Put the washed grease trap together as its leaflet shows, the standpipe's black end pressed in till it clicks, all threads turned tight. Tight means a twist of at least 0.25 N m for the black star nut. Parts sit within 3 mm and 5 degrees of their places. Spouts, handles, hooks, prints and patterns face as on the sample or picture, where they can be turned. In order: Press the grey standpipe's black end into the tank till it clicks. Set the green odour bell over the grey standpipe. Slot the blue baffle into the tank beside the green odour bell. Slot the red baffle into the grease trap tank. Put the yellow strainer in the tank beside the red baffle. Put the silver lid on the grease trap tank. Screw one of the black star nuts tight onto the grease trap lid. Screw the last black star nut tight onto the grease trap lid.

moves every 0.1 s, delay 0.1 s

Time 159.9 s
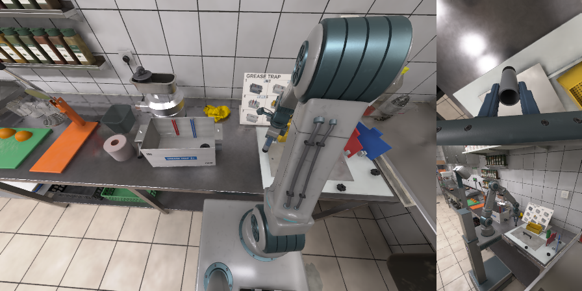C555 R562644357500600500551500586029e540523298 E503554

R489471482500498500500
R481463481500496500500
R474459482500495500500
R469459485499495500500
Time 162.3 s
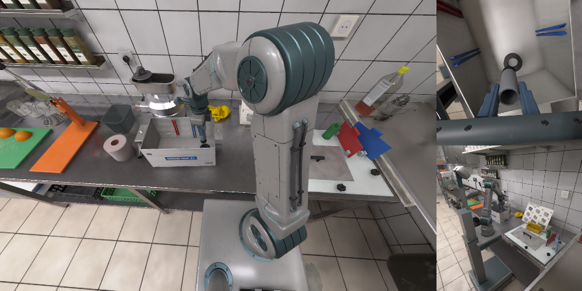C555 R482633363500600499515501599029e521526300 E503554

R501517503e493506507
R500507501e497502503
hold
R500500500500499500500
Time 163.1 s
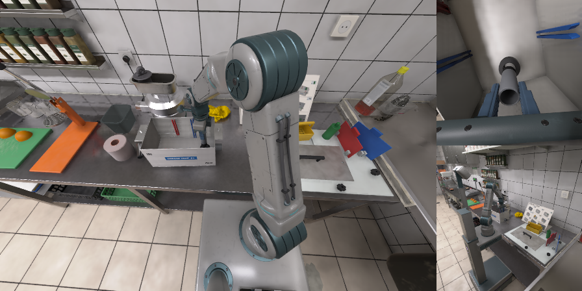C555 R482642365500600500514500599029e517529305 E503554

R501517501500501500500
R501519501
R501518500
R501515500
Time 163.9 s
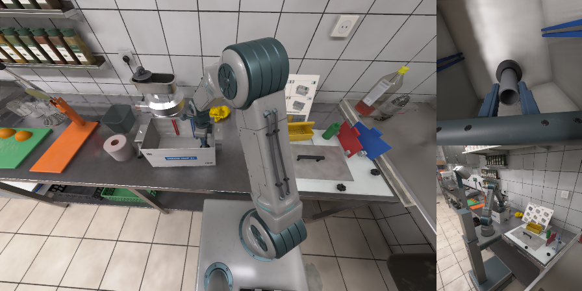C555 R482654365500600500515500599029e514533311 E503554

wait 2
R500502500
R500505500
R500509500
R500512500
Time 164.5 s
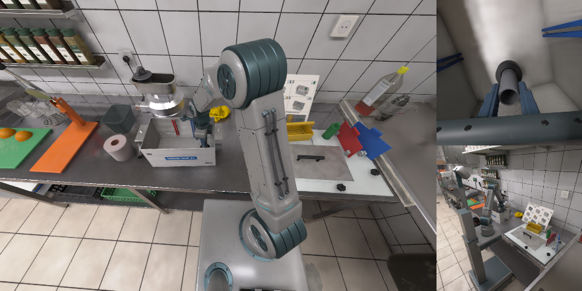C554 R482655366500600500515500599029e514533312 E503554

R500514500
R500516500
R500517500
hold
hold
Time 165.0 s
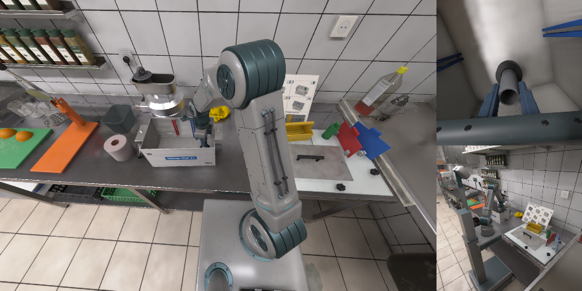C554 R482655366500600500515500599029e513534313 E503554

R500513500
R500508500
R500504500
R501501500
R501499500
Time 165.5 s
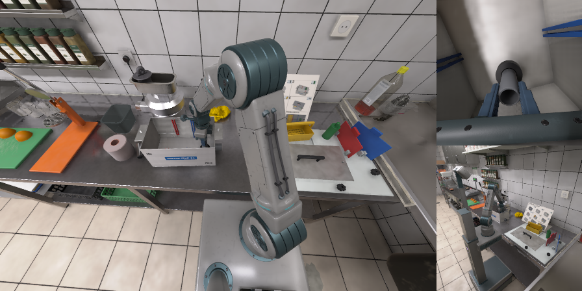C555 R482655365500600500515500599029e514533312 E503554

R501497500
hold
hold
R500497500500500500516
hold
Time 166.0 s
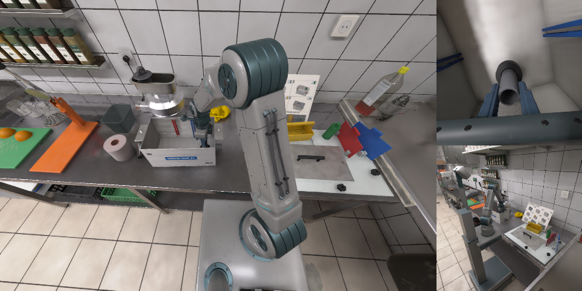C555 R482655365500600500515500599034e515533311 E503554

hold
hold
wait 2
R501494500
R501486500
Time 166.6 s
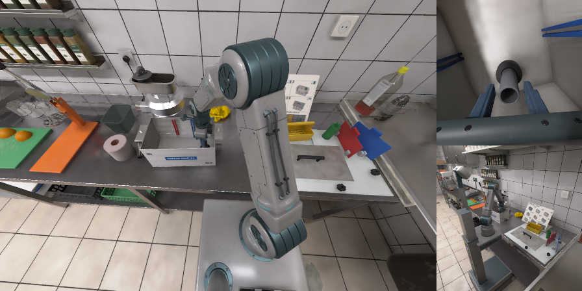C555 R482654365500600500515500599045e515533311 E503554

R501473500500501500500
R502462500500503500500
R506452501500506501500
R512448501500510501500
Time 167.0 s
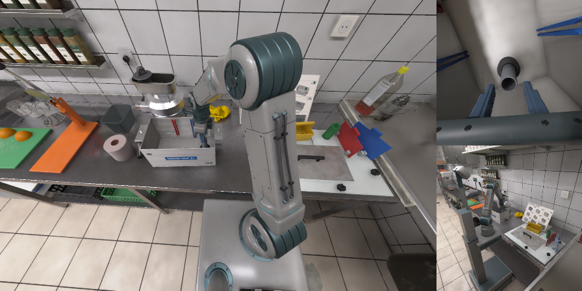C555 R483643366500600500517500599045e518529306 E503554

R519448502500515501500
R526452503500517501500
R535458505500518501500
R542464505500519501500
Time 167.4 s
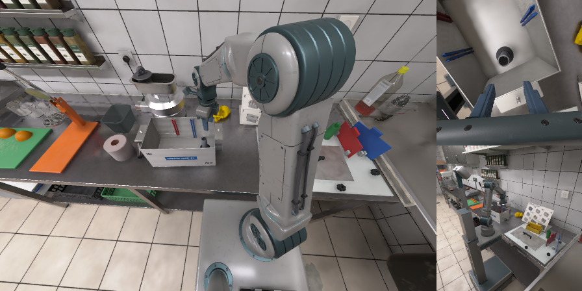C555 R490621367499600500536500593045e525523295 E503554

R547471506500518501500
R550477507501518501500
R553484507501518501500
R554489507501518501503
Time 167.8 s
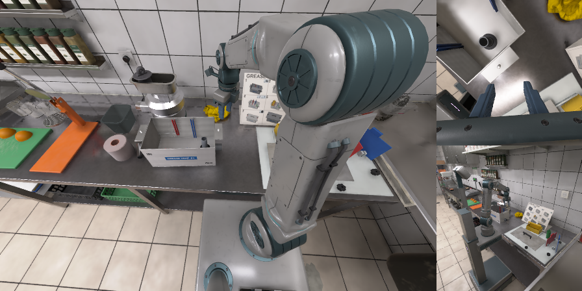C555 R510608369497600502560500580045e532519287 E503554

R555493507501518500500
R555495508501519500505
R556499508501519500500
R556502508501518501506
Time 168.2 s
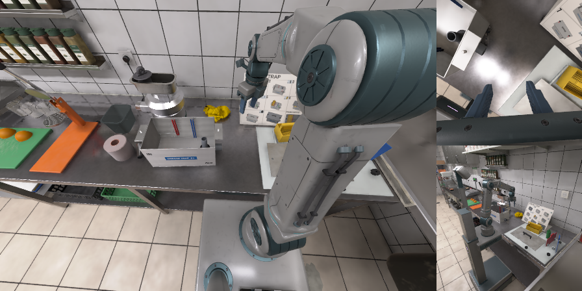C555 R533604373497600504580500561053e537519286 E503554

R556504507501518501500
R556505507501518500506
R555507507501518500500
R555508508501518500506e506507520
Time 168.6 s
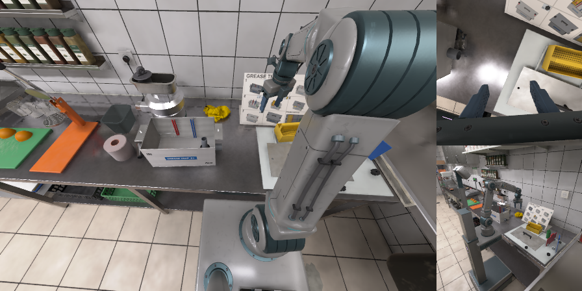C555 R558606376497600506593501537065e541520290 E503554

R555510508501518500500
R554511508501518499506
R556512507502518499500
R555513507502519500500
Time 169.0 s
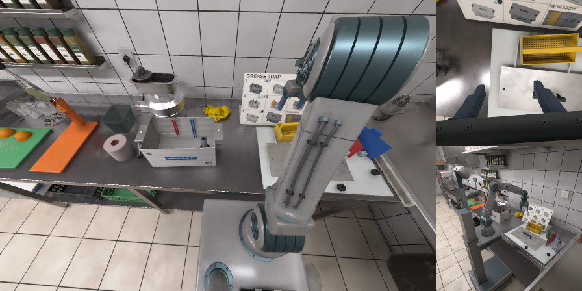C555 R581610379499600508599500510077e545523299 E503554

R554515507501519500500
R554516507501518499500
R554516507502518499500
R554516506502518499500
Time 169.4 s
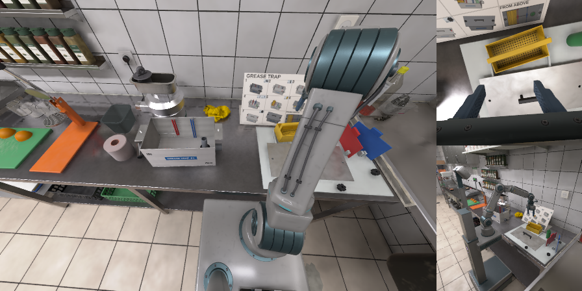C555 R605616382502600510598500483077e552530310 E503554

R554518507501518499500
R553520507501518499500
R552520507502518499500
R552521506502518499500
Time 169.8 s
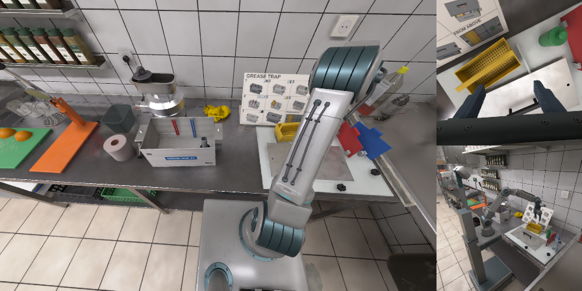C555 R628624385505599510590500457077e563540321 E503554

R552522507501517499500
R550524507501516499500
R545524506501512499500
R538522504501508499500
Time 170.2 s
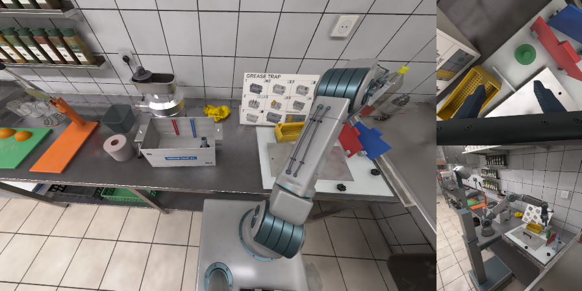C555 R650634388509599510576500435077e577554330 E503554

R525517503501505499500
R513512502
R504506501
R501502500
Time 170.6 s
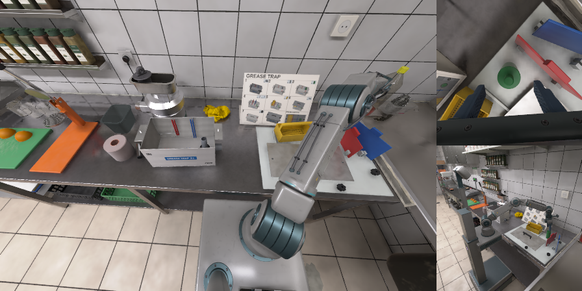C555 R662641390510599510570500429077e586565332 E503554

hold
hold
hold
R500504501
R500510501
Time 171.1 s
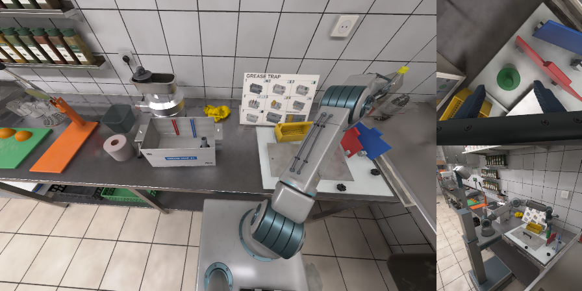C555 R662642390511599510570500429077e587565332 E503554

R501519502
R502525502e502513507
R502526502
R502523503
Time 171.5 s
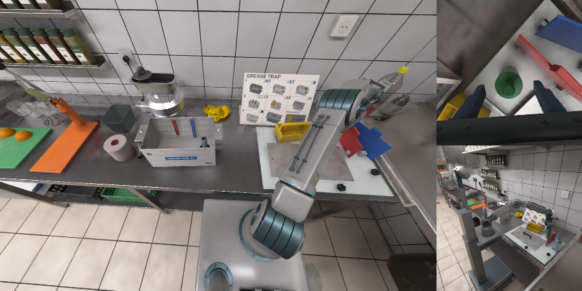C555 R663651391511599510570500429077e587569334 E503554

R502517502
R501512501
hold
R500501500
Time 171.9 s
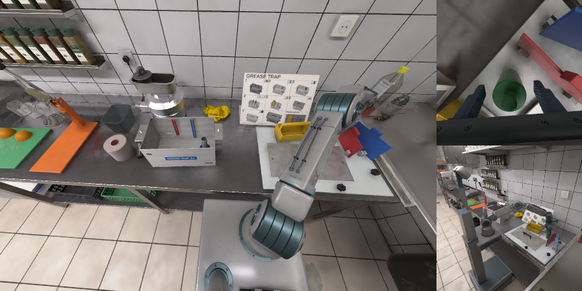C555 R663658391511599510570500429077e589573336 E503554

R500500500500500500460
R500500500500500500460
R500500500500500500460
R500500500500500500460
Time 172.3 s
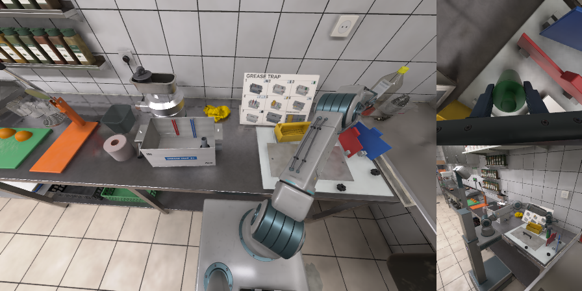C555 R663658391511599510570500429044e589574336 E503554

R500499500500500500490
R500495500500500500490
R500489500500500500490
R500480500
R500475500
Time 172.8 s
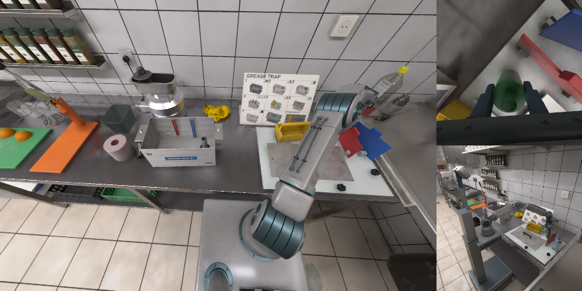C555 R663656391511599510570500429044e589573335 E503554

R500478499
R500485499
R500493500
hold
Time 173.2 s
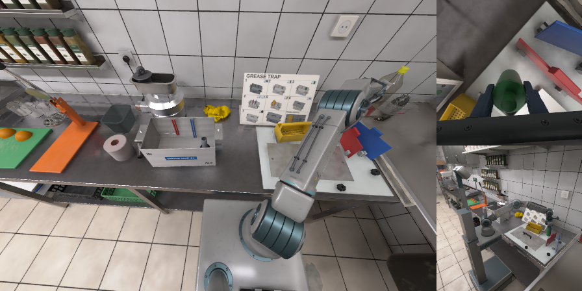C555 R663647391511599510570500429044e588569334 E503554

R500500500
hold
R499499500
R498494500
R495487500
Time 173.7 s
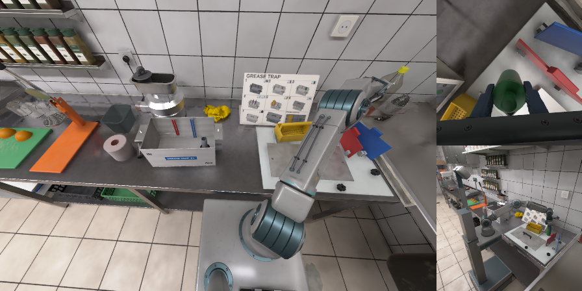C555 R663646391511599510570500429044e588569334 E503554

R486477498
R475469496
R464464495
R457465494
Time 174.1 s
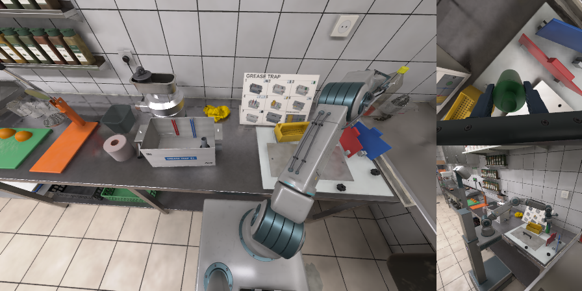C555 R657637391511599511570500429044e582561332 E503554

R454467494499501501500e460465489
R452469493
R451471493
R450472493500500500500
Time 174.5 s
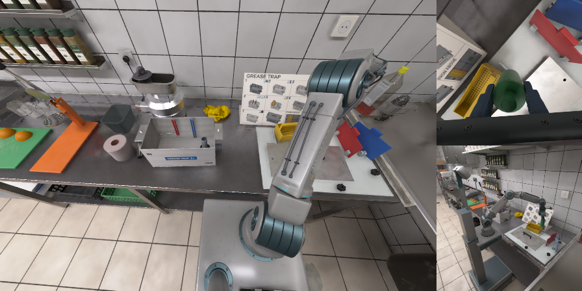C555 R638623388511599510570500428044e566546327 E503554

R449473494
R449474493500501500500
R449476493
R449477493
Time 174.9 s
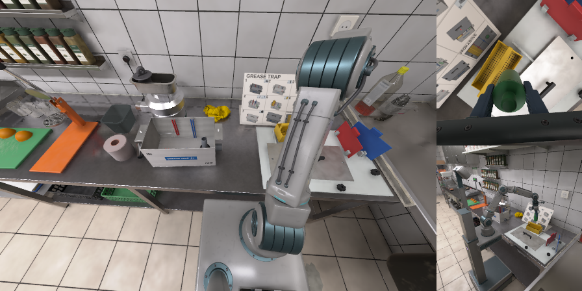C555 R617611385511599510569500428044e551533316 E503554

R448478493
R447479493
R447480493
R447481493499501501500
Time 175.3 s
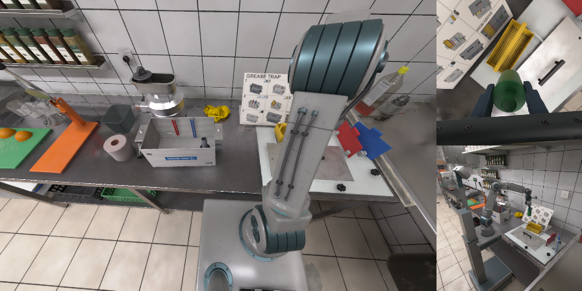C555 R594602382512599510569500428044e541525303 E503554

R446482493
R446484492
R446485492
R445486493
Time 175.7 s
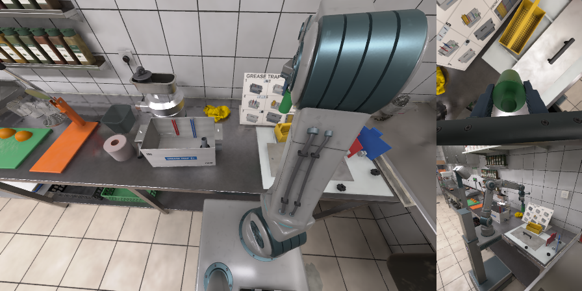C555 R571594379511599510568499427044e536520291 E503554

R445488493500501500500
R444490493
R444491492
R444493493500500501500
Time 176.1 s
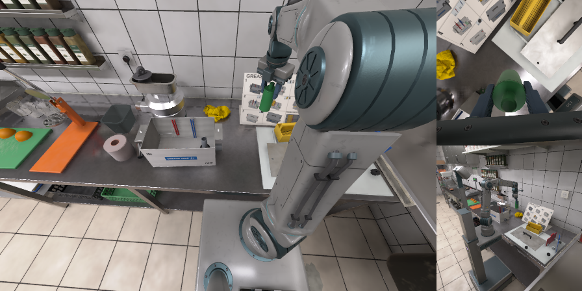C555 R547589375512599510568499426044e535518282 E503554

R444496493
R443499493
R444504492
R444508492500501500500
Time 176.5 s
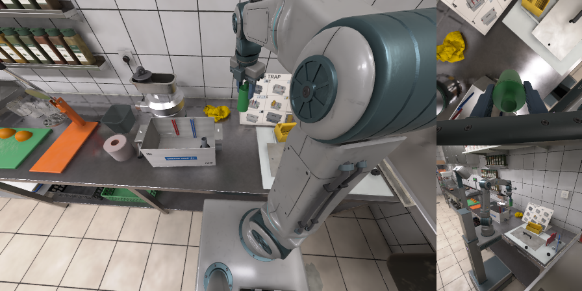C555 R523587372511599510568500426044e532518280 E503554

R446514493e481504504
R448520493
R452528493
R458535494
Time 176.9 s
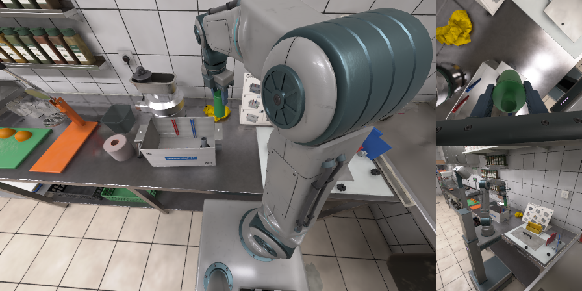C555 R499592369512599510567499426044e525519282 E503554

R466543496
R474548497500501501500
R484548498
R492543499
